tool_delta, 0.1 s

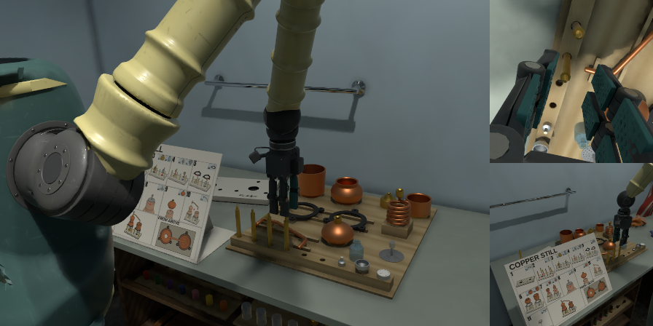R 70 476 986, -1 100 1, 55 0 83, 36. Camera 1397, -2 34 94, 100 6 0

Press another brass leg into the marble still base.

R493497504500499500500
